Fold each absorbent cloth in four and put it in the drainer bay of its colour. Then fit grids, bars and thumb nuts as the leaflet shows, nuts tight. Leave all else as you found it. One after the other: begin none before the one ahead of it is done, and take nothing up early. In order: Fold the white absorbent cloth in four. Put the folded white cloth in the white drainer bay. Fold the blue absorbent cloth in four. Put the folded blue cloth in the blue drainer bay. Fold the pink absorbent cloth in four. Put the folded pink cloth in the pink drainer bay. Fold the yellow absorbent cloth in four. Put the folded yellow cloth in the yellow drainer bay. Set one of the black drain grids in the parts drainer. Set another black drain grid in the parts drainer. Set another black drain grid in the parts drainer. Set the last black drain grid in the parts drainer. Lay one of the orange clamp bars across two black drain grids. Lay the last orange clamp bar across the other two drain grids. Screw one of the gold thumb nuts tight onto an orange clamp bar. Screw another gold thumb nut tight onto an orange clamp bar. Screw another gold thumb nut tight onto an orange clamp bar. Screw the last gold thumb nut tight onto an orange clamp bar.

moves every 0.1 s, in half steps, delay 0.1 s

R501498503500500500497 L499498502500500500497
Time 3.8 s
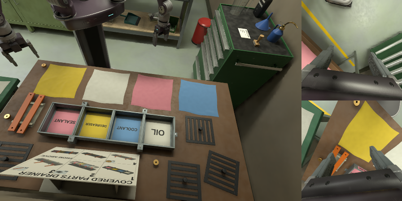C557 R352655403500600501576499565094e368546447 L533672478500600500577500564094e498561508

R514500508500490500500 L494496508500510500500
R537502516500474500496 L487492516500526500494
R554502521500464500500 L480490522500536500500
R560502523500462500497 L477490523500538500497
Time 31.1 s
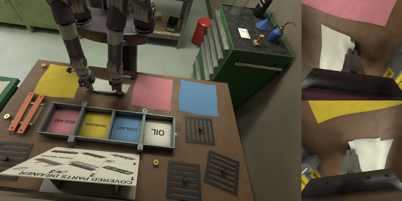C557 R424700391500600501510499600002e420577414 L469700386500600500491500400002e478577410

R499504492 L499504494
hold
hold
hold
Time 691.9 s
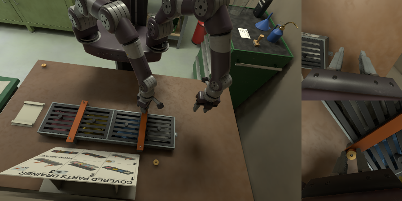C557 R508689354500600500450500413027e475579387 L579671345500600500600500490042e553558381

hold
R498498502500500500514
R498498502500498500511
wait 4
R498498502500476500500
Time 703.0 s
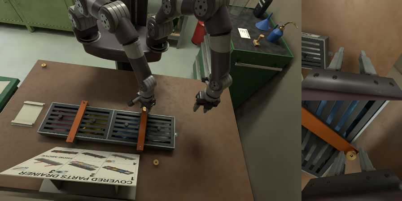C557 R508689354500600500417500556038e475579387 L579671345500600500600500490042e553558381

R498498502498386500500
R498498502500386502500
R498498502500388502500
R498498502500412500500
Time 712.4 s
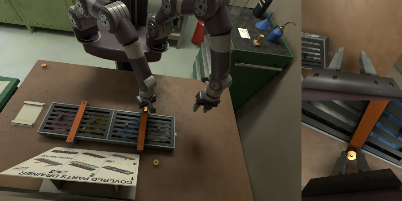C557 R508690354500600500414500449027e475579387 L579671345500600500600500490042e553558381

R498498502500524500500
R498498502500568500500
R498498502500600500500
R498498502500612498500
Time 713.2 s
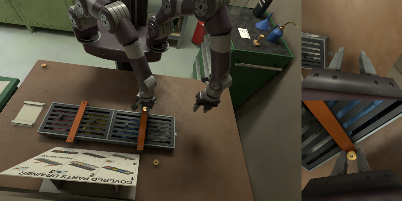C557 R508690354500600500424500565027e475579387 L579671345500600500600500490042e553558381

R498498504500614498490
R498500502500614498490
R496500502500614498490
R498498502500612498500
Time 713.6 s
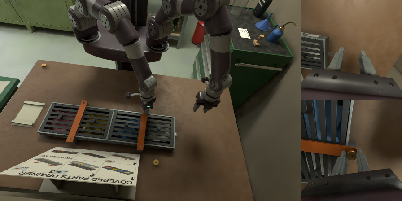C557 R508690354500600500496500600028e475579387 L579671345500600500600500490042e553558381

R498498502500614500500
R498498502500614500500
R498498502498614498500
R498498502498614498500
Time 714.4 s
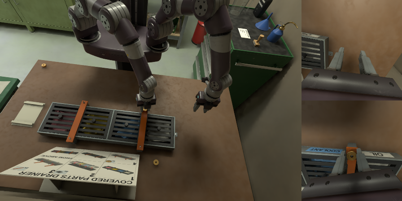C557 R508690354500600501600500497027e475579387 L579671345500600500600500490042e553558381

R496498502500614500500
R496500502500616498500
R496500502500614498500
R498500504500614500500
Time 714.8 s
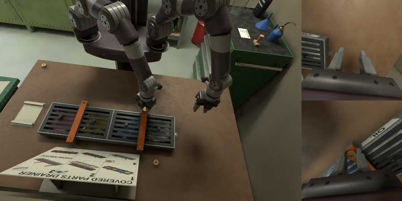C557 R508690354500600500566500425028e475579387 L579671345500600500600500490042e553558381

R498498504500616500500
R498498502498616498500
R496498502500614498500
R498498502500614498490
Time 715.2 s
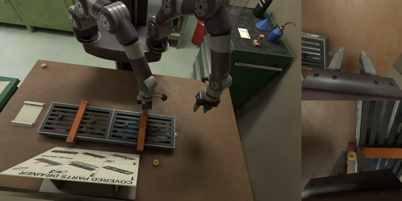C557 R508690354500600501489501401027e475579387 L579671345500600500600500490042e553558381

R498498502500588500490
R498498502500546500490
hold
hold
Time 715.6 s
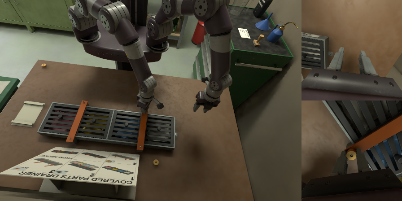C557 R508690354500600501451501413027e475579387 L579671345500600500600500490042e553558381

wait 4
R498498502498500500515
R498498502498500500511
R498498502500500500500
hold
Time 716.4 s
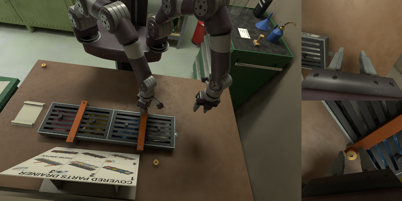C557 R508690354500600500451500413038e475579387 L579671345500600500600500490042e553558381

R498498502500476500500
R498498502500432500500
R498498502500400500500
R498498502500388500500
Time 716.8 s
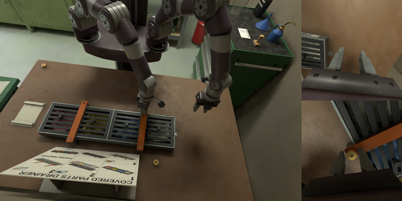C557 R508690354500600500480500402038e475579387 L579671345500600500600500490042e553558381

R498498502500386500500
R498498502500386500500
R498498502498388500500
R498500502498388500500
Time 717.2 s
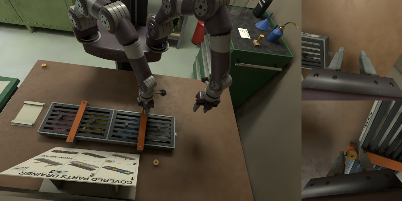C557 R508690354500600500558500419038e475579387 L579671345500600500600500490042e553558381

R498498502500386500500
R498498502500388502500
R498498502500388502500
R498498502500388500500
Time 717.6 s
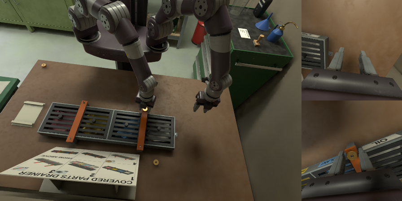C557 R508690354500600500599500488038e475579387 L579671345500600500600500490042e553558381

R498498502500388500500
R498498502500388500500
R498498502500386502500
R498498500498386500500
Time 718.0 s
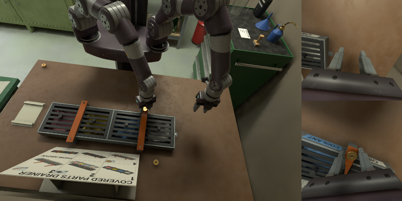C557 R508690354500600500577500564038e475579387 L579671345500600500600500490042e553558381

R498498502498386500500
R498498502500388500500
R498498502500386502500
R498498502498386502500
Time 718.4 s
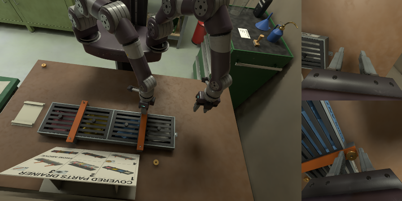C557 R508690354500600500505500600038e475579387 L579671345500600500600500490042e553558381

R498498502498388500500
R498498502500386500500
R498498502500386500500
R498498502500386500500
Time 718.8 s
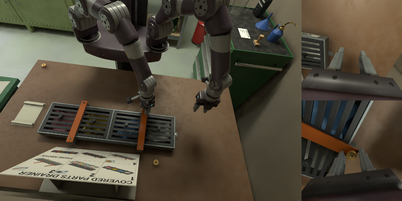C557 R508690354500600500430500572038e475579387 L579671345500600500600500490042e553558381

R498498502500386500500
R498498502498388500500
R498500502498386500500
R498498502500388500500
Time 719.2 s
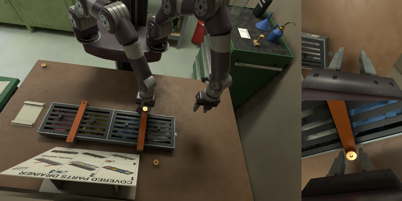C557 R508690354500600500400500498038e475579387 L579671345500600500600500490042e553558381

R498498502500410500500
R498498502500456500500
hold
hold
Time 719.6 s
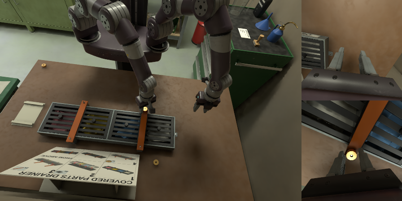C557 R508690354500600501414500449038e475579387 L579671345500600500600500490042e553558381

R498498502500500500481
hold
hold
hold
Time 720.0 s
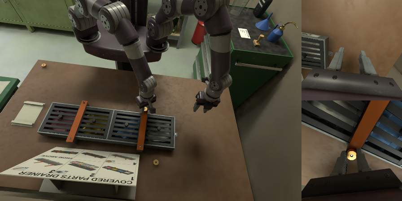C557 R508690354500600500414500449027e475579387 L579671345500600500600500490042e553558381

R498498500498500500490
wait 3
R498498500500524500500
R498498500500568500500
R498498502500602500500
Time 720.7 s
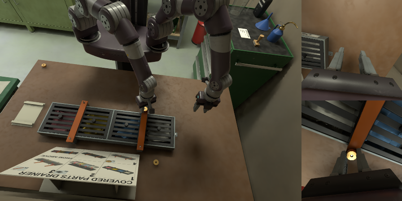C557 R508690354500600500405500469027e475579387 L579671345500600500600500490042e553558381

R496498504500614500500
R496498504500616498500
R496498502500614498500
R496500502500614500500
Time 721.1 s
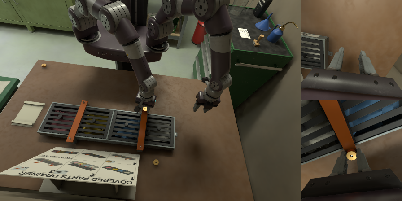C557 R508690354500600500412500547028e475579387 L579671345500600500600500490042e553558381

R496500502500616500500
R496498502500614500500
R498498502500614498500
R498498502500614498500
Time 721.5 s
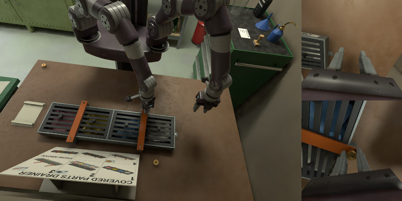C557 R508690354500600500475500597027e475579387 L579671345500600500600500490042e553558381

R498498502500614498500
R498498502500616498500
R498498502500614500500
R498498502500614500500
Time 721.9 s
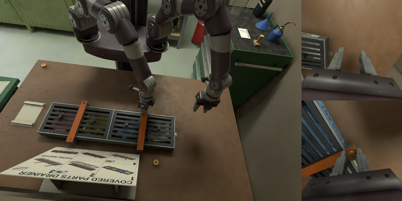C557 R508690354500600500554500584027e475579387 L579671345500600500600500490042e553558381

R500498502500614500500
R498498502500614500500
R498500502498614500500
R498500502498614498500
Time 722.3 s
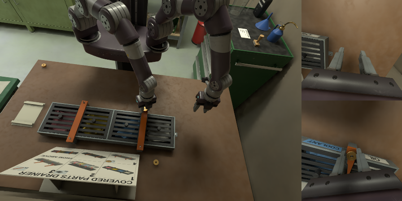C557 R508690354500600500598500518028e476579387 L579671345500600500600500490042e553558381

R496498502500616498500
R496498502500614500500
R496498502500614500500
R496498502500614498500
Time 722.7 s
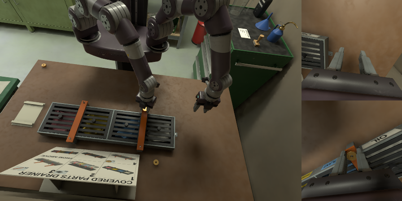C557 R508690354499600500580500440027e476579387 L579671345500600500600500490042e553558381

R496498502500616498500
R496500502500614498500
R498500502500614500500
R498498504500614498500
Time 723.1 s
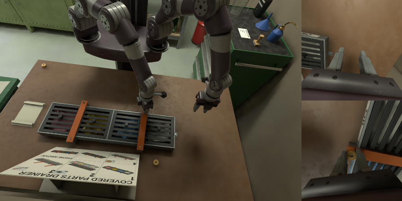C557 R508690354500600501510501401028e475579387 L579671345500600500600500490042e553558381

R498498504500616498500
R498498502500590500500
R498498502500546500500
hold
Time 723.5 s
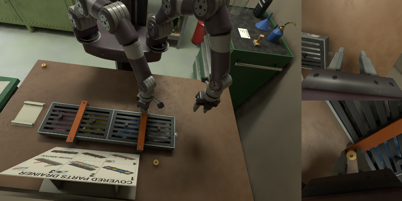C557 R508690354500600501451500413027e475579387 L579671345500600500600500490042e553558381

hold
hold
hold
R498498502500500500515
R498498502500500500511
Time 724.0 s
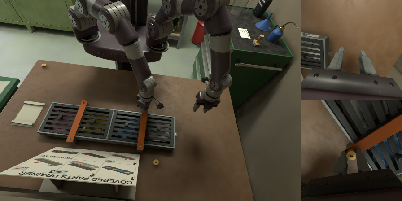C557 R508690354500600501450501413040e475579387 L579671345500600500600500490042e553558381

hold
hold
R498498502498492500500
R498498502498454500500
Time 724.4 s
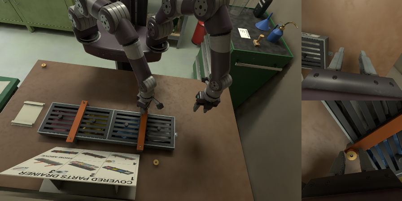C557 R508690354500600500452500412038e475579387 L579671345500600500600500490042e553558381

R498498502500412500500
R498498502500390500500
R498498502500386500500
R498498502500388502500
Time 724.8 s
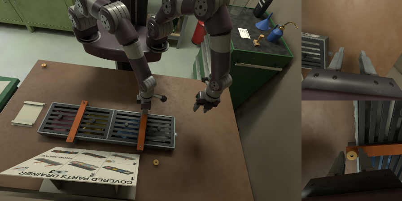C557 R508690354500600500521500402038e475579387 L579671345500600500600500490042e553558381

R498498502500386502500
R498498502500388500500
R498498502500388500500
R498498502500388500500
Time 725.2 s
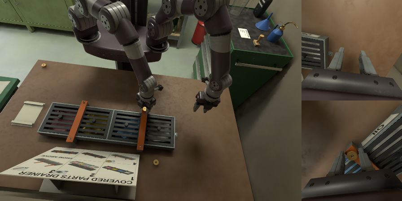C557 R508690354500600500586500448038e475579387 L579671345500600500600500490042e553558381

R498500502500386500500
R498500502500388500500
R498498502500386500500
R498498502498388500500
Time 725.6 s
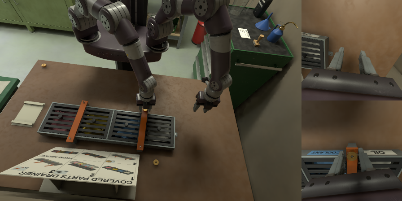C557 R508690354500600500596500528038e475579387 L579671345500600500600500490042e553558381

R498498502498386500500
R498498502500388502500
R498498500500386502500
R498498502500388500500
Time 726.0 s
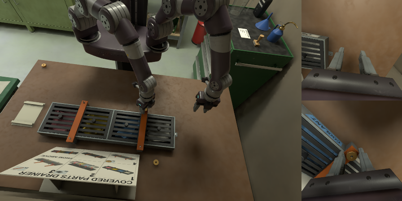C557 R508690354500600500544500590038e475579387 L579671345500600500600500490042e553558381

R498498502500388500500
R498498502498386500500
R498498502498386500500
R498498502500388500500
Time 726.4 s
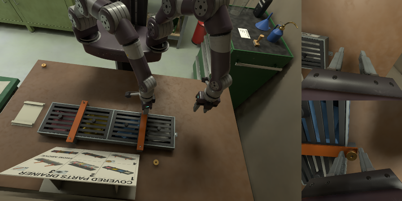C557 R508690354500600500464500593038e475579387 L579671345500600500600500490042e553558381

R498498502500388502500
R498498502498388500500
R498498502498388500500
R498498502500388500500
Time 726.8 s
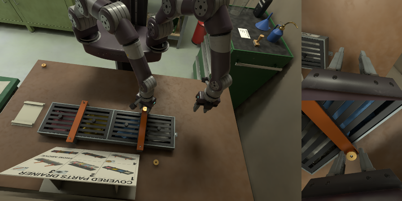C557 R508690354500600500407500537038e475579387 L579671345500600500600500490042e553558381

R498498502500388500500
R498498502500388500500
R498498502498394500500
R498498502498432500500
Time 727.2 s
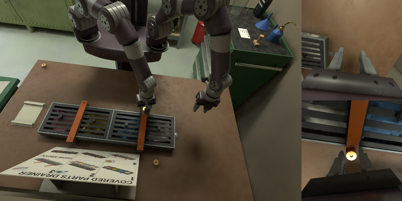C557 R508690354500600500409500460038e475579387 L579671345500600500600500490042e553558381

R498498502500474500500
hold
R498498500500502500481
hold
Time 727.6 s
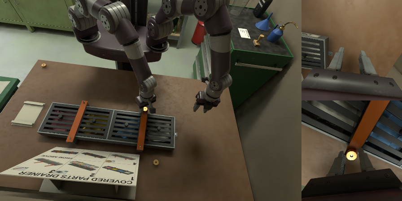C557 R508690354500600500414500449027e475579387 L579671345500600500600500490042e553558381

hold
R498498502
R498498502500500500490
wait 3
R498498502500508500500
R498498502500546500500
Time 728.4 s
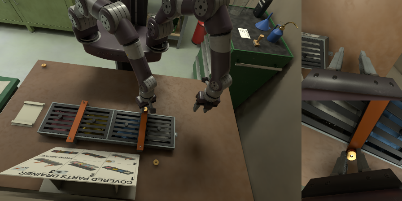C557 R508690354500600500413500450027e475579387 L579671345500600500600500490042e553558381

R498498502500586498500
R498498502500610498500
R498498502500614500500
R498498502500616500500
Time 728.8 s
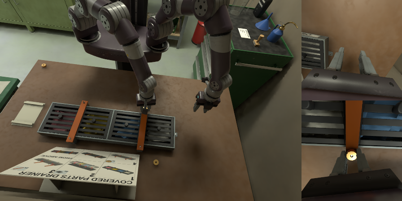C557 R508690354500600500400500509027e476579387 L579671345500600500600500490042e553558381

R496500502500614498500
R496500502500614498500
R496498502500614500500
R496498502500614500500
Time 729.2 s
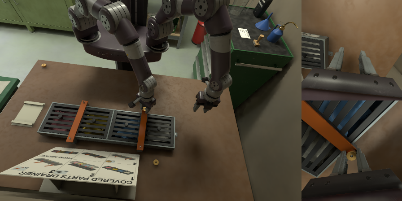C557 R508690354500600500439500579028e476579387 L579671345500600500600500490042e553558381

R498498502500612498500
R498498502500612498500
R498498502500614498500
R498498502500614498500
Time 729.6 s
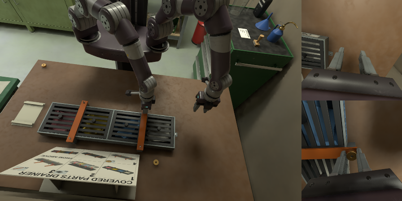C557 R508690354500600501516499599027e475579387 L579671345500600500600500490042e553558381

R498498502500616500500
R498498502500614500500
R498498502500614500500
R498500500500614500500
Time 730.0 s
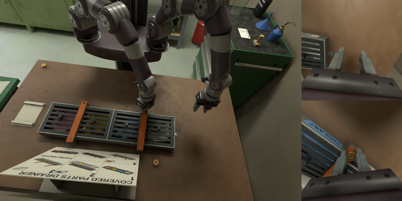C557 R508690354500600500583500555028e475579387 L579671345500600500600500490042e553558381

R498500500500614498500
R498498500498616498500
R496498502500616498500
R496498502500612500500
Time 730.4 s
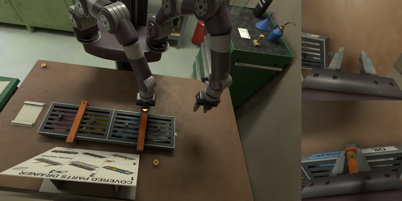C557 R508690354500600500597500477027e475579387 L579671345500600500600500490042e553558381

R496500502500616500500
R498500504500616498500
R498498504500616498500
R496498502500614498500
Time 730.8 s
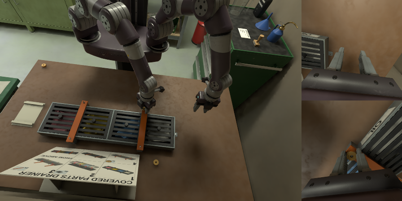C557 R508690354500600500549500413028e476579387 L579671345500600500600500490042e553558381

R496498502500614498500
R498498502500614500500
R498498502500608500500
R500498502498568500500
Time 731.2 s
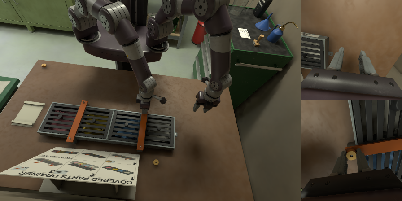C557 R508690354500600501470500404027e475579387 L579671345500600500600500490042e553558381

R498498502500528500500
R498498502500506500500
hold
hold
